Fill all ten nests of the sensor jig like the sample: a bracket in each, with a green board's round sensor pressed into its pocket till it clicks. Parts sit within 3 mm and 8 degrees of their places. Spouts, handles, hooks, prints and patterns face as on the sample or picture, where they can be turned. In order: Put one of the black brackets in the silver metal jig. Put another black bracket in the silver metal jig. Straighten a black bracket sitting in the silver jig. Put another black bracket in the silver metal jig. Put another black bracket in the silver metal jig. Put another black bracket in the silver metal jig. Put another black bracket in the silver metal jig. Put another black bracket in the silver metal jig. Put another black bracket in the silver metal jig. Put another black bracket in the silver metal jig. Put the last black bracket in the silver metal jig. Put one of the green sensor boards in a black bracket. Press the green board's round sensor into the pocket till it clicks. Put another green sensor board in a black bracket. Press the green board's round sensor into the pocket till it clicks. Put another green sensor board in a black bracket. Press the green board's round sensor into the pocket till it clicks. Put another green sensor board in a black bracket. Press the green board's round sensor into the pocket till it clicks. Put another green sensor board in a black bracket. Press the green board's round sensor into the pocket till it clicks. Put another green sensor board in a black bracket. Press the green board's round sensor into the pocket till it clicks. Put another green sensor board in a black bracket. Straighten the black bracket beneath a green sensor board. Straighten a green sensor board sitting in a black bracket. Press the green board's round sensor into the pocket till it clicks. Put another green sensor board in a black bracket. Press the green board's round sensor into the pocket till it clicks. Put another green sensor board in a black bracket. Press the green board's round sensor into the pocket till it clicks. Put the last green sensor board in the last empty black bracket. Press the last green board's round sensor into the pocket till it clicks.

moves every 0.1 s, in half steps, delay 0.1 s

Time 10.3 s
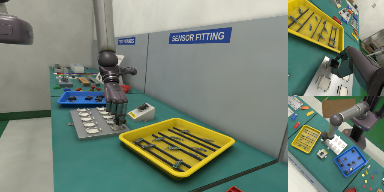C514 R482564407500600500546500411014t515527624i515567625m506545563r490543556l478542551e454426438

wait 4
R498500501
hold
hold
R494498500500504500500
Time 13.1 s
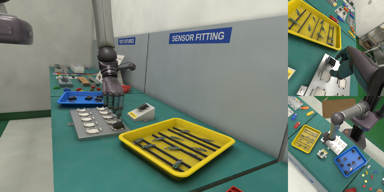C514 R478557415501600500539500408026t515518624i515575626m506543574r490541565l479539559e450419440

R432498649501508497500
R432500649501508497500
R432500649501508497500
R432500649501508497500
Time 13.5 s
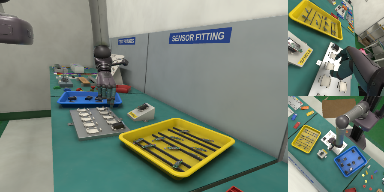C514 R466556443503600500535499406027t515518624i515575626m506543574r490540566l478539560e443419453

R432500651503508497500e462524570
R432500649503508497500
R432500649503508497500
R435504641501508497500
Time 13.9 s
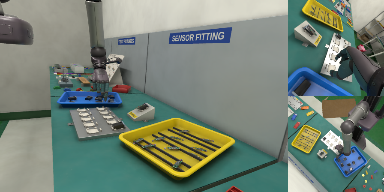C514 R454556469505600501530499405027t515518624i515575626m506543574r490540566l478539560e437424465

R441510629501508497500
R457526591
R475536552
R490532519
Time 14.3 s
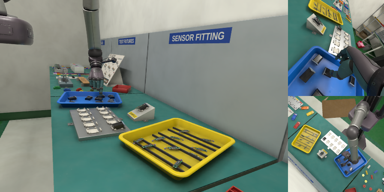C514 R446558489506600501526499404027t515518624i515575626m506543574r490540566l478539560e433430472

hold
R499504498502500499500
hold
hold
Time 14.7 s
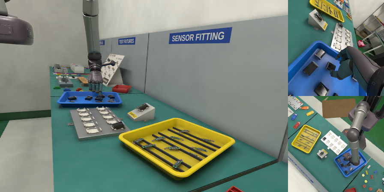C514 R445562491507600501526499403027t515518624i515575626m506543574r490540566l478539560e432434474

hold
hold
R501498497
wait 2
R497508499
R494520500500498500500
R492532501
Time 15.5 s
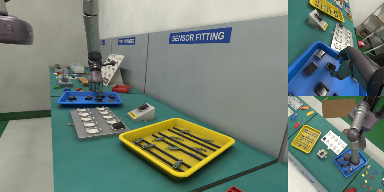C514 R445563491507600502526500403027t515518624i515575626m506543574r490540566l478539560e432435475

R494536500e493532515
R497534499e494530513
R499530498
R499520496
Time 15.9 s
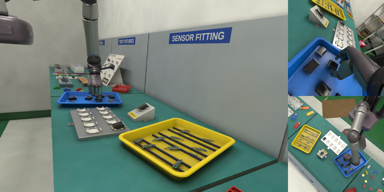C514 R444568492507600501527500404027t515518624i515575626m506543574r490540566l478539560e431439477

hold
hold
Rt500505500i500494500
R499498498
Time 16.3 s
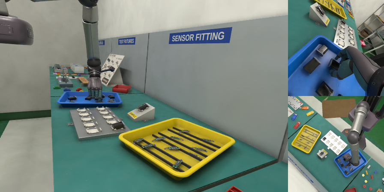C514 R444571492507600501527500404027t515518624i515575626m506543574r490540566l478539560e431441477

Rt500505500i500494500
Rt500504500i500494500
Rt500504500i500494500
Rt500504500i500494500
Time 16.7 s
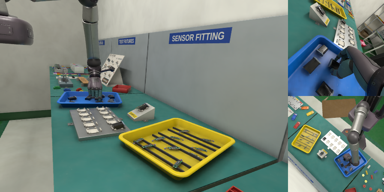C514 R444571492507600501527500404017t515524624i515568626m506543574r490540566l478539560e431441477

Rt500501500i500497499
Rt500505499i501493498m500500499r500500499l501500499
Rt501510498i502490497m500500497r500500497l501500497
Rt501512497i502489497
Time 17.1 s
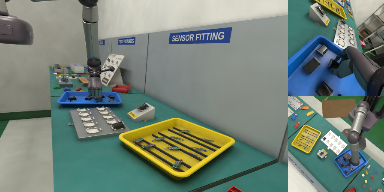C514 R444571492507600501527500404016t515524625i515565625m506544574r490540566l478539560e431441477

Rm500500497r500500497l501500497
Rt501512497i501488497m500500497r500500497l501501497
Rm500500497
Rm500500497r500500497l500500498
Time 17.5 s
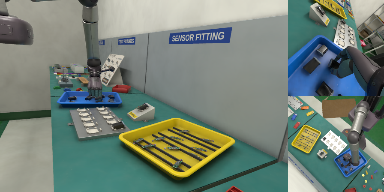C514 R444571492507600501527500404014t515525624i515565625m507544570r490540561l479539555e431441477

Rm500500497r500501497l500500498
hold
Rm500500497r500501498l500501498
R499488498
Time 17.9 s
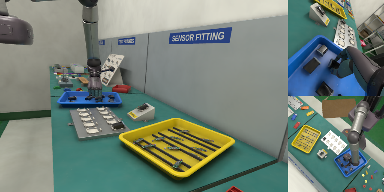C514 R444571492507600501527500404014t515525624i515565626m507544566r490541558l479540553e431441477

R499468498m500500497r500501498
R505440485
R514412463501498502500m500501498r500501499l500501499
R532412426499494503500
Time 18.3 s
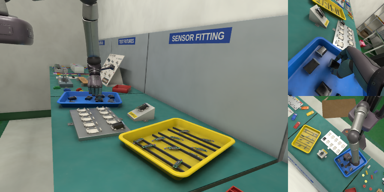C514 R444567492507600502527500404014t515525624i515565626m507544563r490541557l479540552e432438476

R550436388499490503500e526416437
R562468357499488503500r499502499l500501500e531438435
R568488345497488503500e535454434
R569496340498488505500e537466433
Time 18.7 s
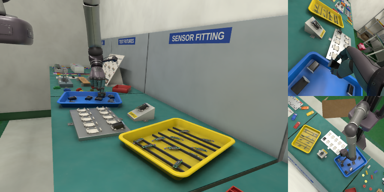C514 R453555473505600502532500405015t515525624i515565626m507545562r490543556l478542551e437421463

R569498340498488505500
R569498340500486504500
R569498340499486503500
R565508348499488503500
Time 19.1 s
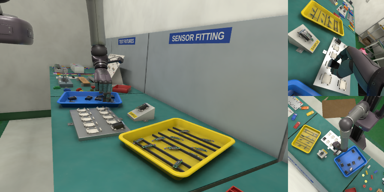C514 R463555449502600501538500408015t515525624i515565626m507545562r489543556l478542551e442418454

R557524361499490503500
R543542392499492503500
R527552435
R512546470
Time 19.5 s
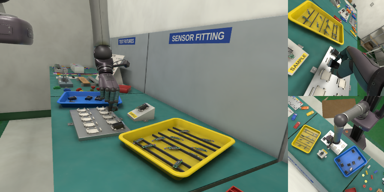C514 R473558425500600501545500411015t515525624i515565626m507545562r489543556l478542551e448419444

R503528490
hold
R497502499
hold
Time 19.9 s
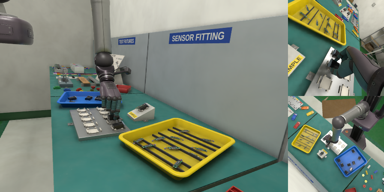C514 R475564421500600500545500411015t515525624i515565626m507545562r489543556l478542551e451425444

hold
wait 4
R498506501
R498514501500502500500
R498518501
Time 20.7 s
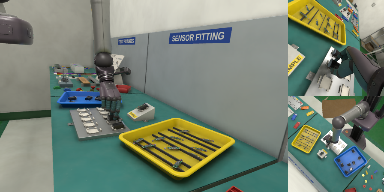C514 R475565422500600500545500411015t515525624i515565626m507545562r489543556l478542551e451426445

R500516500t500509498i501491498
R499510498500502500500t500503499i500497499
Rt500499500i500501500
Rt500497500i500503500
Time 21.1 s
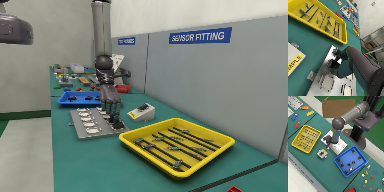C514 R475567422500600500544500410016t515524624i515566626m507545562r489543556l478542551e452428445

Rt500495500i500505500
Rt500493500i500508500m500499505r500498504l501498503
Rt500497500i500506500m500499506r500499503l500499503
Rm500501507r500498506l500499504
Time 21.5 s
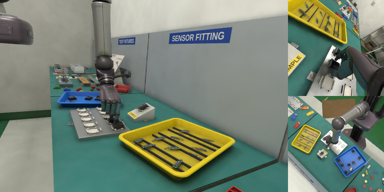C514 R475567422500600500544500410025t515519624i515573626m507544565r490542558l478541553e452428445

R499496498t500502500m499500506r500499503
R499484498t500501500m499500505r500500502l501498504
R499468496m500499504r500500502
R501446487501500497500i500499500m500500502l501499503
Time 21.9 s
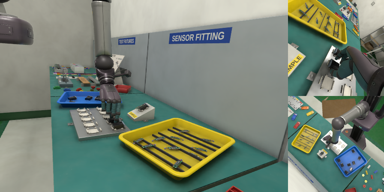C514 R475566422500600500544500410025t515520624i515575626m506544572r490541562l478539557e452428445

R505434473502498495500t500498500i500501500r500500502
R514444441506498487500r500500502
R521466418508496482500
R518498423509498484500
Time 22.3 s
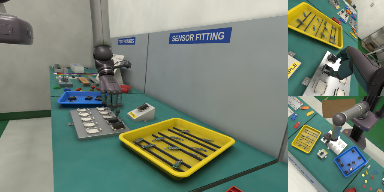C514 R477557416504600502545500411027t515518624i515575626m506544574r490541564l478539559e449419442

R513516448507498489500r500499501
R504518477
R503510490
Rr500500501
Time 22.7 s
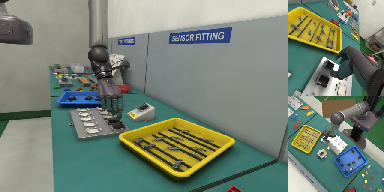C514 R479558408510599505546500411027t515518624i515576626m506544574r490540566l478539559e452420438

hold
hold
R502510499
R504522500
R507532502
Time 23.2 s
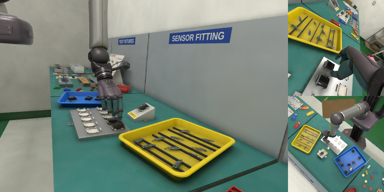C514 R480559407511599505546500411027t515518624i515576626m506544574r490540566l479539559e452421438

R505534502
R505532502
R503528501
R502518499
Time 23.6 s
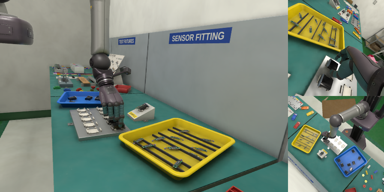C514 R481566408511599505546500411027t515518624i515576626m506544574r490540566l479539559e455428438

hold
hold
Rt500505500i500494499
hold
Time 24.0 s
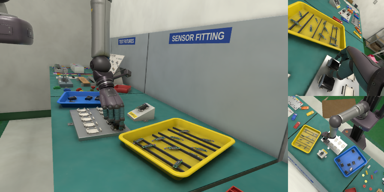C514 R481567408511599505546500411027t515518624i515576626m506544574r490540566l479539559e455429438

Ri500494500
Rt500504500i500496500
R497500499i500496500
Rt500504500i500495500
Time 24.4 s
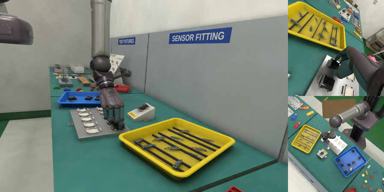C514 R481567408511599505546500411018t515524624i515569625m506544574r490540566l479539559e455429438

Rt500504500
Rt500501500i500499500
Rt501504499i501495499m500500499r500500499
Rt501509498i501491497m500500497r500500497l501500498
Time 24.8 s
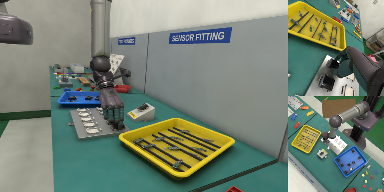C514 R481567408511599505546500411016t515525625i515567626m506544574r490540566l479539559e455429438

Rt501511497i501489497
Rm500500497r500500497l501500497
Rt500512497i501490497m500500497r500500497
Rm500500497l501500498
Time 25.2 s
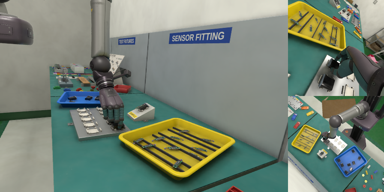C514 R481567408511599505546500411014t515526624i515566625m506544570r490540563l479539556e455429438

Rm500500497r500500497l500500498
hold
Rm500500497r500501497l500500498
R500494500
R500488500499500503500t502511498m500500497r500501497l500501498
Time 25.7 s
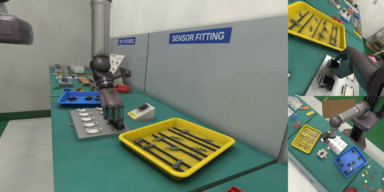C514 R481567408511599505546500411014t515526624i515566625m506544566r490540559l479539554e455429438

R500484500496500508500
R500486500493502511500
R502490499492500514500m500501499r500501499l500501499
R503494501492500514500e493498515
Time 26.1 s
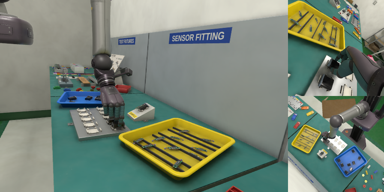C514 R481565408506600503546500411014t515526624i515566625m506544564r490541557l478540552e453427440

R500496500494500513500
Rt500511497r499502499l500501500
hold
hold
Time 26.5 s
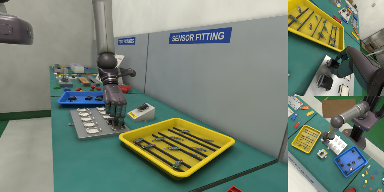C514 R481564408500600500546500411015t515526624i515566625m506545563r490542556l478541551e453426441

hold
R500502500
R500506500
R499510498
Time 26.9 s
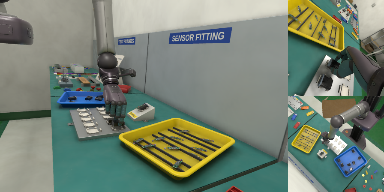C514 R481565408500600500546500411014t515526624i515566625m506545563r489543556l478542551e453426441

R497512499
R497512499
R497512499t500508498i501492498
Rt500503500i500497500
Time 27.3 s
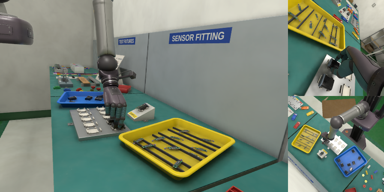C514 R481567408500600500546500411014t515526624i515566625m506545563r489543556l478542551e454428441

Rt500499500i500501500
Rt500497500i500503500
R499500498t500495500i500505500
Ri500504500
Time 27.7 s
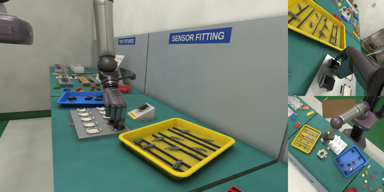C514 R481567408500600500546500411019t515523624i515569625m506545563r489543556l478542551e454429441

Ri500503500m500499503r500498502l500499502
Ri500502500m500499507r500499504
R497496499i500502500m500498507r500498507l501498505
R497480499m500500506l501499503
